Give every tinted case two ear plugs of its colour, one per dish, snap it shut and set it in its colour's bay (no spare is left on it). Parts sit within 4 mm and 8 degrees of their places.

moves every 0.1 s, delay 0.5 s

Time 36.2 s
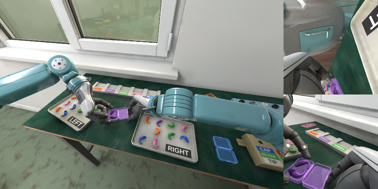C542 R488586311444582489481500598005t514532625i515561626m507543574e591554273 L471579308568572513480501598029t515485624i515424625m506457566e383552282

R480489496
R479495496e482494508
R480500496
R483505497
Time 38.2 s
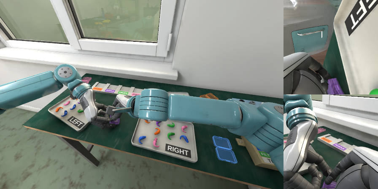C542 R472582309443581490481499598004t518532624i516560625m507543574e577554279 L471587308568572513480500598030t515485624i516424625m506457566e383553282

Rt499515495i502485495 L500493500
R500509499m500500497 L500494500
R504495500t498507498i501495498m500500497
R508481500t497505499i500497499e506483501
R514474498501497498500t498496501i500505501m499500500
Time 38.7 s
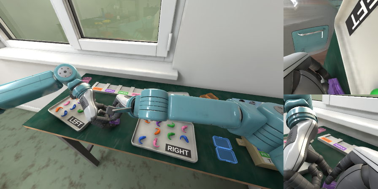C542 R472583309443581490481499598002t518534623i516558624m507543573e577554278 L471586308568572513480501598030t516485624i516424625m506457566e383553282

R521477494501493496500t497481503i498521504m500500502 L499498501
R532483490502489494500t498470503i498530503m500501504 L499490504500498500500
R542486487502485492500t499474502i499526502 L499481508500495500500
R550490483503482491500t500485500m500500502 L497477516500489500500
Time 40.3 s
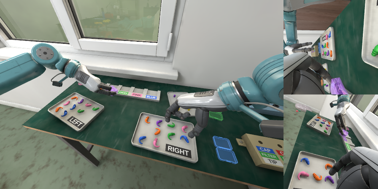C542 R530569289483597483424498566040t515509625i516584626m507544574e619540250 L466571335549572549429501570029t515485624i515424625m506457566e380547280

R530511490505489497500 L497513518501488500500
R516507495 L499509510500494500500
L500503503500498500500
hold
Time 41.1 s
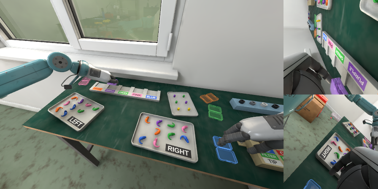C542 R567574276499600501403499525040t515509625i516584626m507544574e632542217 L461577359517572567403501524029t515485624i515424625m506457566e383547283

R500516501 L500511500
R500531501 L500519500
R500530501 L499517498
R500520500t500504500i500499500 L499509496t501495500i500504500m500499500
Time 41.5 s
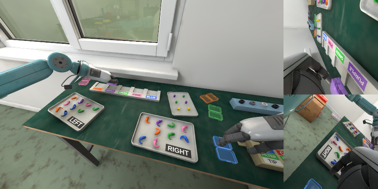C542 R567575276499600501403499525040t515509625i516584626m507544574e632542216 L461577359517572567403501523029t515485624i515424625m506457566e383547283

R500509500t500506500i500496500 Lt500498500i500501500m500499500
Lt500501500i500499500m500501500
R500501500i500496500 Lt500502500i500499500m500501500
Rt500504500i500495500 Lt500502500i500498500
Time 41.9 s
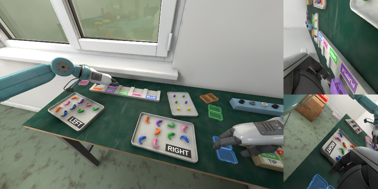C542 R567583276499600500403499525040t515509625i516584626m507544574e632544216 L461582359517572567403501524029t515485624i515424625m506457566e382549282

Lt500503500i500498500
Ri500495500 L500500500t500505500i500495500m500500501
Rt500504500i500494500 Li500495500m500500505
Rt500505500i500494500 Lm500500506
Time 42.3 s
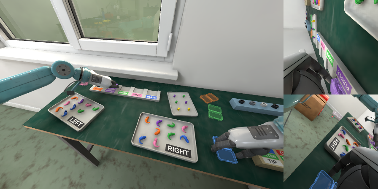C542 R568586277499600500403499525036t516512625i516581626m507544574e632545215 L461584358517572567403501524031t515485624i515423625m506456566e382549282

Rt500504499i500496499m500500499 Lt500501500i500498500m500500506
R500500500t500507499i500494498m500500497 L500499500
R500497500 L500493500
R499491501t500508499i500493499m500500497 L499487499t500496500i500503500m500499501
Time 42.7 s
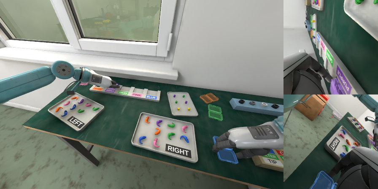C542 R568586277499600500403499525033t515513625i515577626m507544574e632545215 L461584358517572567403501524035t515489624i515420625m506457566e382549282

R495482503m500500497 L494482495497498501500t500491500i500509500
R488475506500502500500 L489480491493496502500t500488500i500512500m500500501
R474473511499504500500t500507500m500500497 L481482484488494503500t500489500i500512500
R461475517500506500500e490492542 L474486478483492503500t500491500i500511500
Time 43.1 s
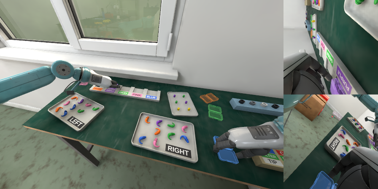C542 R567586276499600500403499525031t515514624i515575625m507544572e632545215 L461583358517572567403501524040t515491624i515416625m506457573e382549282

R451480522500508500500m500500497 L468490474480490502500t500491500i500505500
R446484525500509500500 L465493471478489502500t500498500i500505500
R443489526500509500500 L464496470477489502500t500497500
R441492527500510500500e465488555 L464498471477489501500i500503499
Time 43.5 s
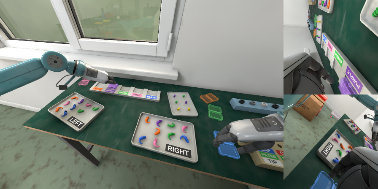C542 R564578278499600500404499527030t515514624i514575625m507544569e632544219 L457576355513577563402500520025t515482624i515426625m506456574e381547281

R441496527501510501500e460487550 L465500472478490500500t501494499i501506499m500500497
R441498527501510501500 L467502474480491499500t500499500i500501500m500499500
R441501526501510501500 L473504479483492499500t500497499i500503499m500500499
R441503527501510500500 L479505484487494499500t499501500i499497500m500500502
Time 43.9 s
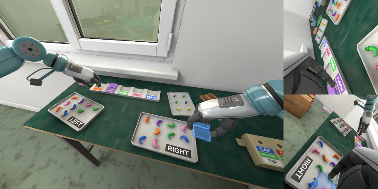C542 R543570288500600500408500538031t515514625i514575625m507544566e625541240 L443572342502592539400500504014t515474624i515434626m506457574e376542274

R442506527501510500500 L489504491493497499500m500500501
R443509527501509501500e446495525
R445512526501509501500 L500500500i500499501
R450516524501509501500
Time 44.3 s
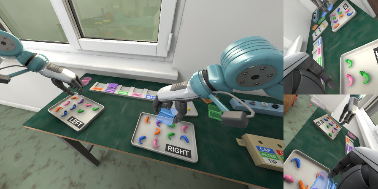C542 R517568300500600500414500551031t515514625i514575625m507544566e608536262 L428573330499600509401500490008t516471624i516438625m506456573e372540267

R463520518500506501500
R477520512500504500500
R489513506t499507499i502493499
R496505502501501501500
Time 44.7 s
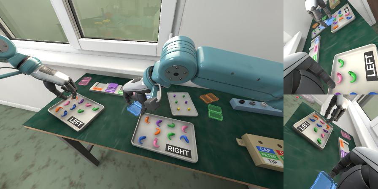C542 R492571311500600500422500562031t515514625i514575625m507544566e584533277 L424574326500600500401500486010t515471624i515436625m506456574e370540263

hold
hold
R501512500 L501516496
R502522500501500500500 L502530493
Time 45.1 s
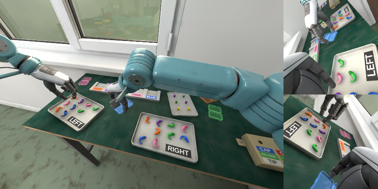C542 R478578317500600500427500569031t515514625i514575625m507544566e567536281 L424574326500600500401500486010t515471624i515435626m506456574e370540263

R501520501 L501529495
R501512501 L500518498
R500506500 L500509499
hold
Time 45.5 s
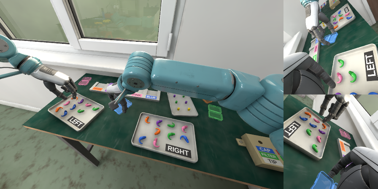C542 R478579318499600500428499569031t514514624i516575625m507544566e566537281 L424575326500600500401500486010t515471624i515435626m506456574e370540263

hold
Rt502505500i500495500 Lt500498501i500504500
Rt501502500i500498500 Lt500496501i500506500
Rt500499500i500501500 Lt500495500i500507500
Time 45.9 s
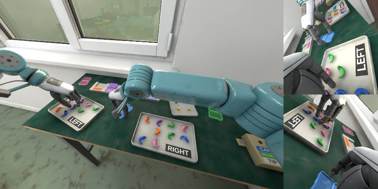C542 R478586318499600501428498569031t514514624i516575625m507544566e567541281 L425585324500600500401500486010t515471624i515435626m506456574e369540261

Rt500498500 Lt500494500i501507500
Rt500497500i500501500 Lt500494500i501507500
Rt500496500i500502500 Lt500495500i501508499
Rt500493500i500507500m500500501 Lt501497499i501505498
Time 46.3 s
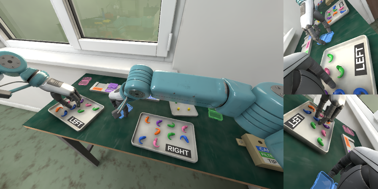C542 R478586318499600501428499569031t514514624i516575625m507544566e567541281 L425585324500600500401500486010t515471624i515436626m506456574e369540261

Rt501492500i500507500m500499505 Lt501493497i501508497m500500497
Rt502492500m500500506 Li501507497
Rm500500506 Lt501491498i502509498m500500497
R500500500 L500499500m500500497
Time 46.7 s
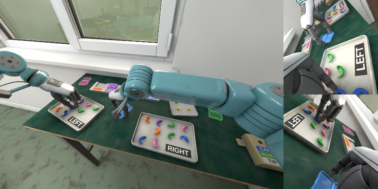C542 R478586318499600501428499569033t514513624i516577626m507544566e567541281 L425585324500600500401500486000t515465625i516443627m506456574e369540261

R500495500m500500502e500493500 L500496500
R501488499500500500500t501503501i500498500m500500501 L501491500i501508497m500500497
R502482498500501500500t500511501i500492500 L505483500
R504480495500502500500t500512500i500489500 L511478499499502500500m500500497
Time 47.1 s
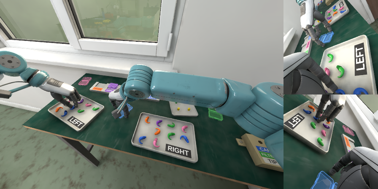C542 R478587318499600501428499569042t515507624i515584626m507544571e567541281 L425585324500600500401500486000t515465624i516445626m506456572e369540260

R511479489500506500500t499509500i499488500 L524478498499504500500
R517480481500510500500t500509500i500488500 L537480497500505500500
R523485475500513499500t500509500i500494500 L547485496500506500500e512500526
R526490471499514499500t500510500i500495500 L552490495500507500500
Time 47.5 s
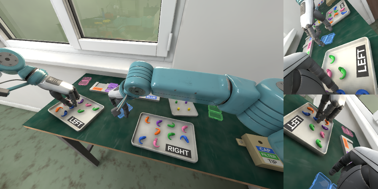C542 R478583317499600501428499569042t516506625i515583626m507544574e567539281 L425583324500600500401500486000t515464625i517445626m506456568e369540261

R527494470499515500500t500502499i500495499 L555495495500508500500
R527498470499515500500t500504498i501492498m500500498e519491494 L556500494500508500500
R527501471499515499500t500503500i500499500m500500501e516490494 L553503495500507500500
R525503473499514499500t500504500i500498500m499500500e512493495 L548506495500506499500
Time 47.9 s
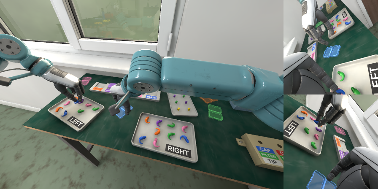C542 R484575311499600501436498576022t515519625i515568626m507544574e571534281 L437574323500600500400500491000t515464625i517445626m506456566e372541267

R520504478499511499500t500504499i500497499m500500498e509496496 L538509496500505499500
R515504483499508500500t500499500i500502500m500500501 L527511497500504499500
R508502491t500500501 L514507499
R502501497500501499500 L505503500
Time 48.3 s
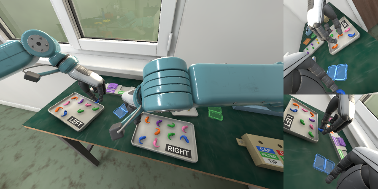C542 R494572300499600501452499587013t515525624i516563625m507544573e580529278 L458572321499600500400499502000t515464625i517445626m506456566e381541281

hold
hold
L501512499501498500500
R499503500 L502522499501496501500
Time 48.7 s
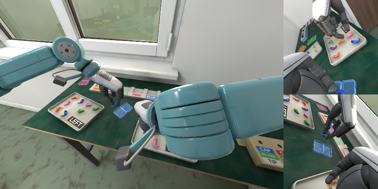C542 R503574290500600500468500595009t515529624i516562625m506543573e584528276 L475576319500600499400500510000t515464625i517445626m506456566e390543291

R496516498499501500500 L501520499
R493528497 L501512500t501494498i500505498
R494527498 L500506500t500498499i500502499
R498518499500500501500 Lt500501500i500499500
